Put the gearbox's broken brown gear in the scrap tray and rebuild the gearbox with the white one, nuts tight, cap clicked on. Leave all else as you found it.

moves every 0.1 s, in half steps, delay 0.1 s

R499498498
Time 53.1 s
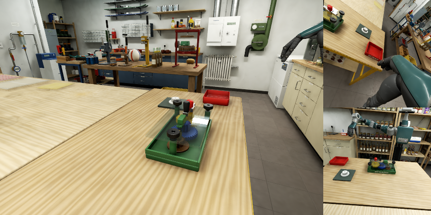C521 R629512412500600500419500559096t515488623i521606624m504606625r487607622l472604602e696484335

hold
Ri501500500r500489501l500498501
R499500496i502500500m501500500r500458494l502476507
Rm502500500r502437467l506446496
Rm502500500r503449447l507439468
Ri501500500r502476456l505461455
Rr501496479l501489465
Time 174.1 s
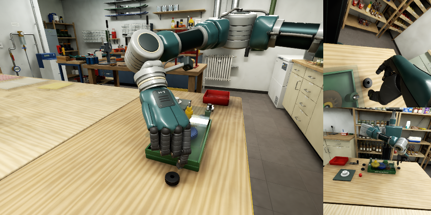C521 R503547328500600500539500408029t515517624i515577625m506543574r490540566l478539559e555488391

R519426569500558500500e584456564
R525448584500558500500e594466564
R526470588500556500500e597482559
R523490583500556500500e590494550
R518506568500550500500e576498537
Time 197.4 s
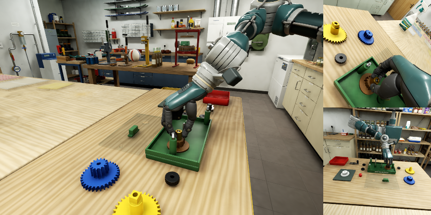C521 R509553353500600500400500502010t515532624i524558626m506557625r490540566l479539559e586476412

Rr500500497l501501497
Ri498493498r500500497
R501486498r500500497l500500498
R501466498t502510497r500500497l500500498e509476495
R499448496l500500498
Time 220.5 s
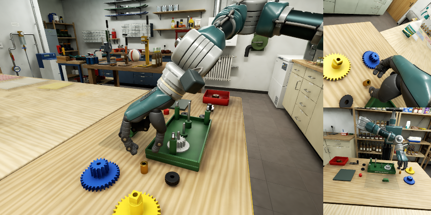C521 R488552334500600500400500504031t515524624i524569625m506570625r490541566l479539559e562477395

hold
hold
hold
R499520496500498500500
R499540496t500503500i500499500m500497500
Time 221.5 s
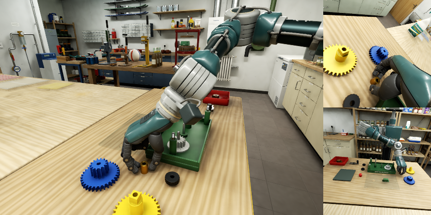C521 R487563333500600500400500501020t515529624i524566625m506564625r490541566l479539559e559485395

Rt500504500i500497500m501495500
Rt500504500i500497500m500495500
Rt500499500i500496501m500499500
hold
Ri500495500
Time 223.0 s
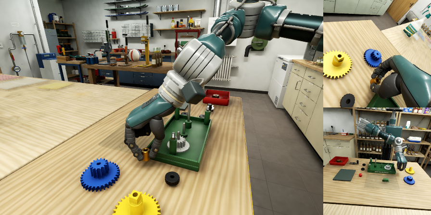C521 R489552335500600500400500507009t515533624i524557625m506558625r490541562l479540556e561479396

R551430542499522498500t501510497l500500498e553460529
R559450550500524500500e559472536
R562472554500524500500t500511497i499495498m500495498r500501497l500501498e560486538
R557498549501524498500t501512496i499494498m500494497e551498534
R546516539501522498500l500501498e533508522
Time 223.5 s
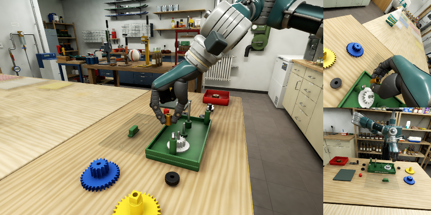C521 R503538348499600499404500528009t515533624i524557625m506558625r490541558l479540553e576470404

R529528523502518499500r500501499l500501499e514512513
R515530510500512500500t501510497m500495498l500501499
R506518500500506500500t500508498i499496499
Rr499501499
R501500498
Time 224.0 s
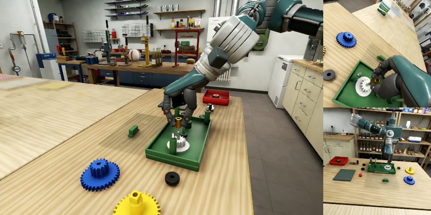C521 R509544353499600499408500539009t515533624i524557625m507558625r490542557l478542551e580473408

hold
hold
hold
R501502498
R503506497
R503510497
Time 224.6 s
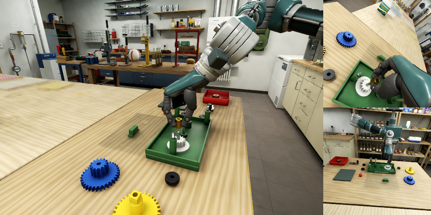C521 R509545353500600500408500539009t515533624i524557625m507558625r490543556l478542551e580473408

R503510497
R501510498
R501510496
R501510496
R501510498
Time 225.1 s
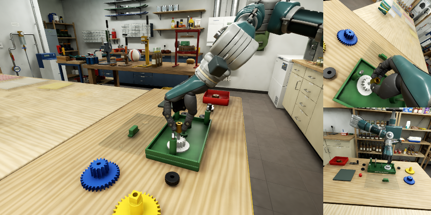C521 R509548353500600500408500539009t515533624i524557625m507558625r490543556l478542551e579475408

R501510498
R501510498
R501510496
R501510496
R501512498
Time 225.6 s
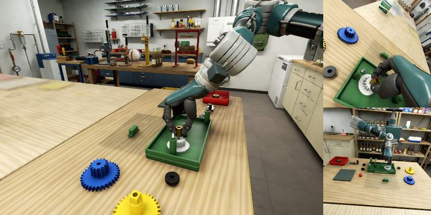C521 R509551353500600500408500539009t515533624i524557625m507558625r490543556l478542551e578476408

R501512498
R501510498
R501508498
hold
hold
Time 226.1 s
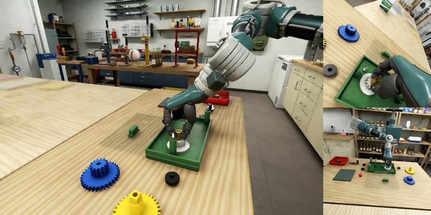C521 R509553353500600500408500539009t515533624i524557625m507558625r490543556l478542551e578478408

Rt501509497m499496498
Rt501504499i499498499m500498499
R501498498t500499500i500501500m500501500
Ri500501500
Rt500498500i500502500m500502500
R501494498t500498500i500502500m500502500e501490498
R501480498t500496500i500504500m500504500
R501468496t500491500i500511500m500510500r500500503l500498504
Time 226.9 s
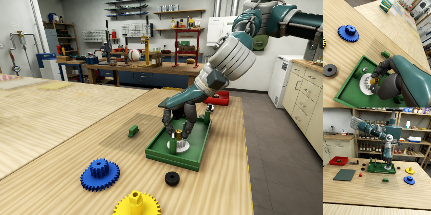C521 R509552353500600500408500539015t515530624i524560626m506561625r490543556l478542551e578477408

R501460498t500494500r500499504l500499503
R499460498i500507500m500506500r500498507l501498506
R499474498r500499504l501500503
Rr500501503l500500503
Rr500500502l500500502
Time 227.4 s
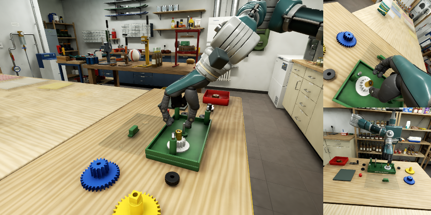C521 R509544353500600500408500539031t515524624i524570626m507570625r490541562l478540557e580473408

hold
hold
Rt500496501i499505501m499496498r500500502l501500501
Rt500486502i497517502m499483487
Rt500474501i494528500m499474467r500499501
Rt500470498i493528497m500481461r500499501
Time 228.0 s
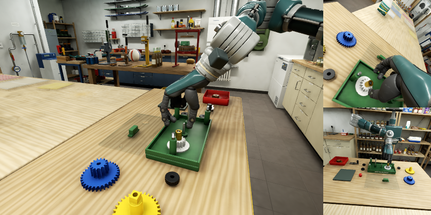C521 R509544353500600500408500539040t514515626i522582628m506558617r490541566l479540559e580473408

Rt501477497i494519496m501492469
Rm501499481
hold
Rm500499495
R499496496t500502501i500497501
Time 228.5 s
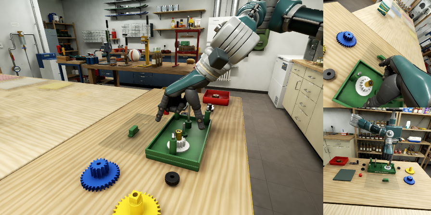C521 R509544353500600500408500539072t515488623i515606624m506544576r490540566l479540559e580473408

R487484489t500508502i500492502m500500499
R468476480t500513501i500489501
R439480465t500513501i500488501e450486462
R417492454i500488500e432492448
R406504451i500488500e424506440
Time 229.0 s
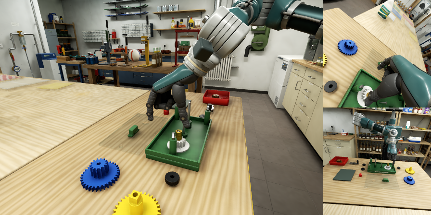C521 R499540348500600500408500539051t515502627i515592625m506544574r490540566l479540559e574471403

R406512451t500503498i500489500e425516438
R408516451t500507499i500495500
R410520452t500510500i500497500
R420522458t500502500i500495500r500500499
R432524465t499500500i500499500r501500500
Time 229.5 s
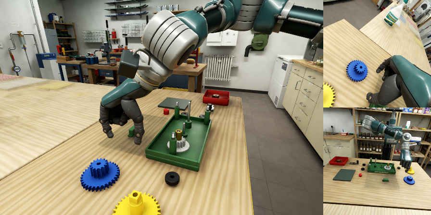C521 R474545335500600500408501539036t515511625i516581626m506544574r490540566l479540559e554475386

R449524472t500499500i500499500r501500500
R465520478t500506500i500496500m500500499r500500499e474518464
R482512488t500501500i499501500m500500501r499500500l500499501
Rt500502500i499500500m500500501
Rt500501500i500503500m500500501
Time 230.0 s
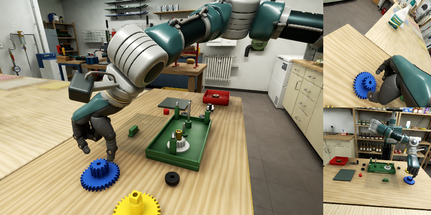C521 R463550330500600500408500539033t515513625i515577626m506544574r490540566l479539560e546480375

R502498499502500499500
hold
hold
R501514498
R501530496
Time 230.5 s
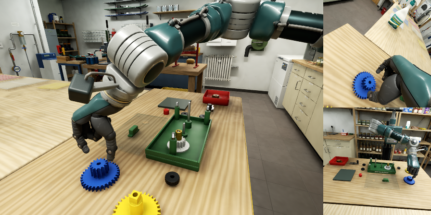C521 R463550330500600500408500539033t515514625i515579626m506544575r490540566l479539560e546480375

R499540496
R499540498t500503500i500497500
R501530498t500505500i500495500
R503520497t500505500i500495500
R501510498t500505500i500495500
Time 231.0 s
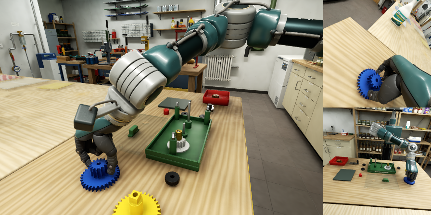C521 R463559330500600500408500539028t515517625i515576626m506544575r490540566l479539560e544486374

Rt500504500i500494500
R502500499t500504500i500494500
Rt500505500i500494500
Rt500501500i500498500
Rt500507498i500493498m500500499r500500499l500500499
Rt500513497i501486496m500500497r500500497l501500497
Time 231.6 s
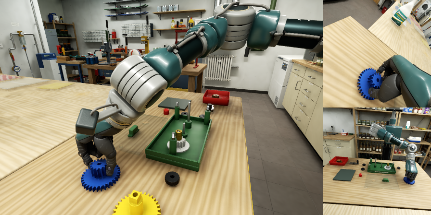C521 R463560330500600501408500539021t515521625i515570626m506544575r490540566l479539560e544487375

Rt501518496i502482495
Rt501517496m500500497r500500497l501501497
Rt502518496m500500497r500500497l501501497
R501494498m500500497
R504478499m500500497r500500497l500500498e502486499
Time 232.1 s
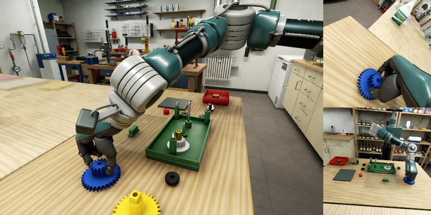C521 R463561330500600501408500539018t515523624i515568625m506544570r490540562l479540555e544487375

R509458504m500500497r500501497l500500498e511472509
R532444518e525462531
R555440535m500500497r500501498l500501498e541458553
R571448547e553462564
R578460551t501517496m500500497r500501498l500501498e562466568
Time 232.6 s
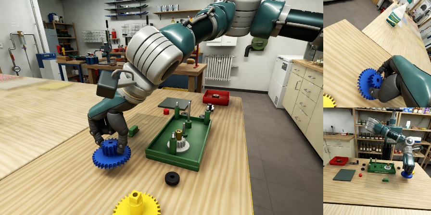C521 R471548336500600501408499539018t515523624i515568625m506544566r490541558l478540553e550478381

R581470555e566476567
R581474555e570484566
R583480554m500501499r500502499l500501499e575486562
R583484554e578492559
R581488555e582498556
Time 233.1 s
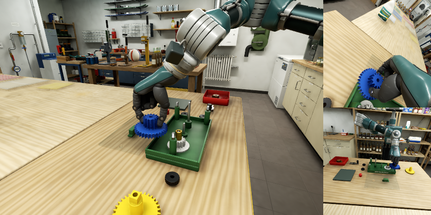C521 R493541351500600500408499539018t515523624i515568625m506544563r490542556l478542551e569472399

R579492553e585502552
R570496545e578506543
R559500536e567510534
R542506526e551512526
R529510517e536512517
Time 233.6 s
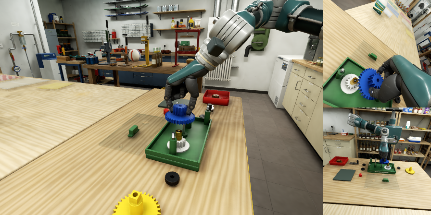C521 R512540364500600500408500539019t515523624i515568625m506545563r490543556l478542550e590472412

R515508508
hold
hold
hold
hold
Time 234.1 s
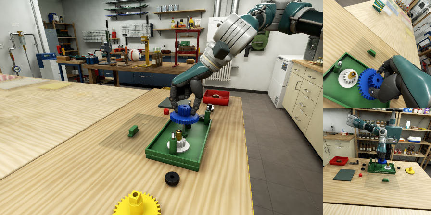C521 R514542366500600500408500539019t515523624i515568625m506545563r490543556l478542550e594474414

R501502498
R501508498
R502512499
R502510499
R501508498
R501510496
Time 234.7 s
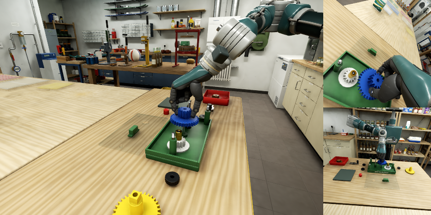C521 R515544366500600500408500539019t515523624i515568625m506545563r490543556l478542550e594475415

R501510496
R501510498
R501510498
R501510498
R501510498
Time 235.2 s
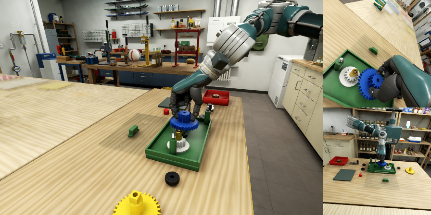C521 R515547366500600500408500539019t515523624i515568625m506545563r490543556l478542550e593477415

R501510498
R501510498
R501510498
R501510498
R501510498
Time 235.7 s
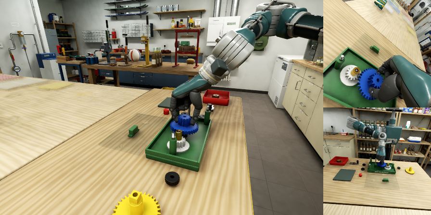C521 R515550366500600500408500539019t515523624i515568625m506545563r490543556l478542550e592478415

R501510498
R501510496
R501510496
R501510498e501500502
R501510498
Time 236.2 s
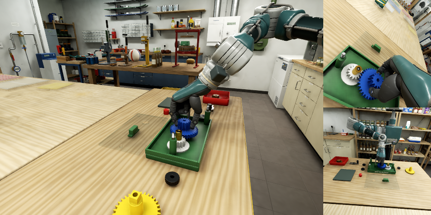C521 R515553366500600500408500539018t515523624i515568625m506545563r490543556l478542550e591480415

hold
R501502498
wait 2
Rt500512497i502488497
R501498498t500504499i501497499
Rt500499500i500501500
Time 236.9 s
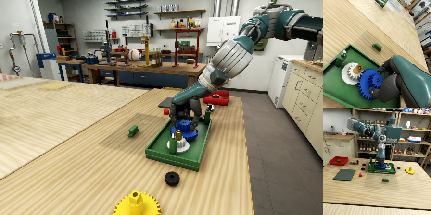C521 R515555366500600500408500539019t515523624i515568625m506545563r490543556l478542550e591480415

Rt500499500
Rt500498500i499501500
Rt500498500i500502500
Rt500494500i500507500m500499502r500499502l500499501
Rt500493500i500510500m500499506r500498504l500499503
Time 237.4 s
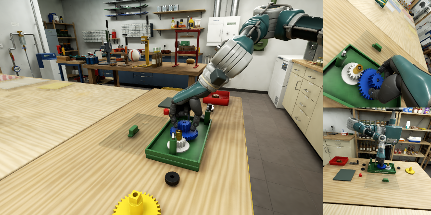C521 R515555366500600500408500539023t515520624i515571625m506545563r490543556l478542550e591480415

Ri500507500m500498507r500499503l501498506
Rm500499507r500499506l500499504
R499496498m500500505
R499478498m500501504l500500502
R500456494t500504500i500498500r500499504l501499504
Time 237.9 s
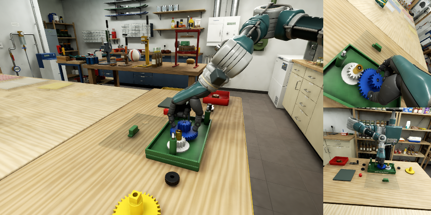C521 R515554366500600500408500539033t515514624i515580625m506543572r490541562l478540556e591480415

R490446472500498500500t500506500i500495500
R475446445500492500500e464464475
R462462421500488500500t500504500i500495500e440466462
R458480408500484500500t500502500e428476455
R455492402500482500500t501507499i501492499m500500499r500501498l500500499e422488451
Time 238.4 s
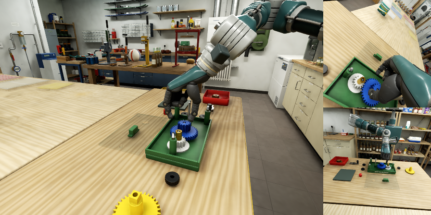C521 R510542356500600500406500535025t515519624i515575625m506544574r490540566l479539559e584472410

R455498402500482500500t500499500i500499500m500500501r499500500l501500500e423494446
R457504402498484501500t500506499i500494499m500500499r500500499l500500499e427500443
R457506404498484501500t500498500i500502500m500500501r500500501l500500501e430504442
R455510404501482502500e434510439
R456512406501482502500e440512440
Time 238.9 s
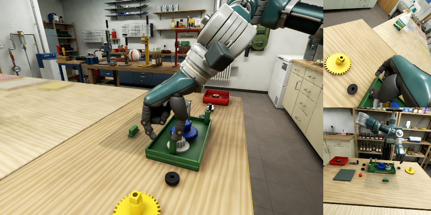C521 R497542330501600500402501519018t515524624i515569625m506544574r490540566l479539559e563470394

R462514415500482500500e447518442
R467514426498482501500e458518451
R475520445499486502500
R483518461501490502500
R492512479
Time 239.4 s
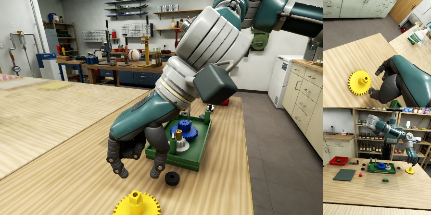C521 R487546309500600500400500503022t515521624i516572625m506544575r490540566l478539560e550474379

R498504492
R501500498
hold
R501502498
R503514497
R505528495
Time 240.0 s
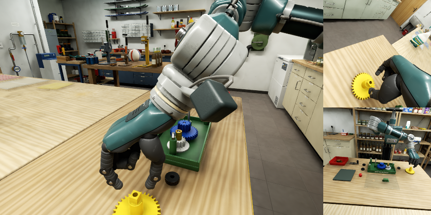C521 R486548307500600500400500501022t515521624i516572625m506544575r490540566l478539560e548476377

R505538495
R503540497t500501500
R501534498t500504500i500497500e495514497
R501524498
R501512498t500504500
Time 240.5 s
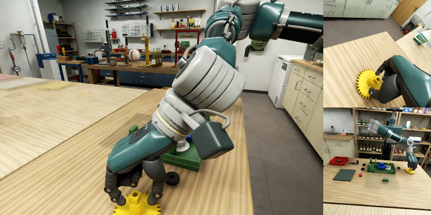C521 R486558306500600500400500501020t515522624i516572625m506544575r490540566l478539560e546481376

Ri499497500
Rt499503500i499497500
Ri500497500
Rt500503500i500496500
Rt500503500i500496500
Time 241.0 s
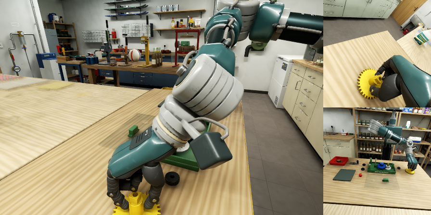C521 R486559306500600500400500501013t515527624i515567625m506544575r490540566l478539560e546481376

Ri500496500
Rt500503500i500496500
R502496499t500501500i500498500
R502476501t501508498i501492497m500500498r500500498l500500498
R505452505t501514496i502486495m500500497r500500497l501500497
R516432527t502516495i503485495m500500497
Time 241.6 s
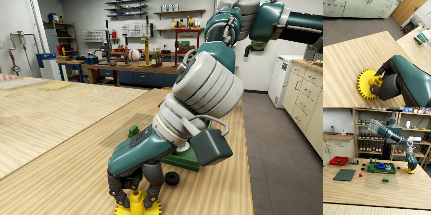C521 R486557307500600500400500501009t515529624i515563625m506544574r490540566l478539560e547480377

R527422553t502517495i503485495m500500497r500500497l501501497e550452555
R536428573m500500497r500500497e564456568
R542442584m500500497r500500497l501500498e574468573
R546454591t501515495m500500497r500500497l500500498e581482575
R546460593e586490574
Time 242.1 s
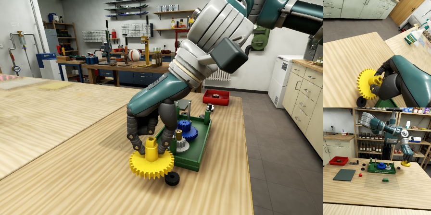C521 R494539322500600500400500501007t515531624i516563625m507544569r490540561l479540555e561470391

R546466593t502515495m500500497r500500497l500500498e592498570
R547472595e596504565
R547478597i501485495m500500497r500501498l500501498e601512559
R547480597e603518553
R547484597e604526546
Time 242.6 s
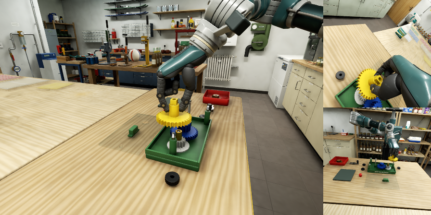C521 R506531349500600500400500501007t515531624i516563625m507544565r491540558l479540552e587470410

R547488595m500501498r499501499l500501499e604528538
R542496586
R536498573500502500500
R527504555r500502499
R519510538
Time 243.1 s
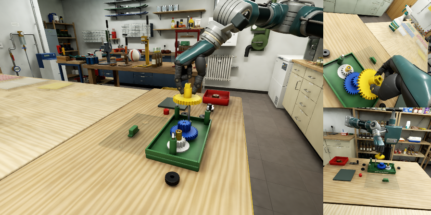C521 R518529374500600499400500501008t515531624i515563625m507545563r490542556l478541551e612478419

R509508518
R503502503
hold
hold
R501500498
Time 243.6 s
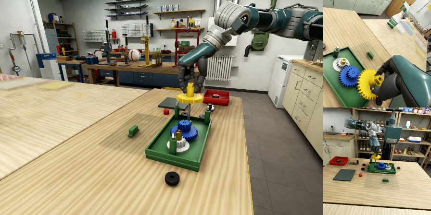C521 R520530380500600499400500502008t515531624i515563625m507545562r490543556l478542551e617481420

R501506498502498499500
R499510498500496500500
R499510498
R501510498
R501510498
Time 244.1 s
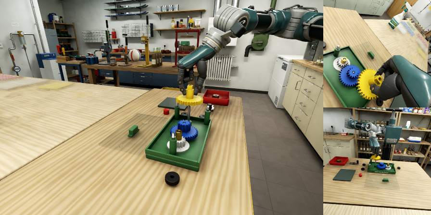C521 R520532380500600499400500500008t515531624i515563625m507545562r490543556l478542551e617481420

R501510498
R501510498
R501510496
R501510496
R501510498
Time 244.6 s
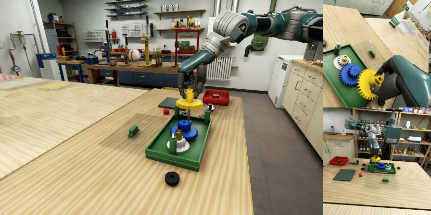C521 R520535380500600499400500500008t515531624i515563625m507545562r490543556l478542551e617483421

R501508498
R501508498
R501510498
R501510498
R501510496
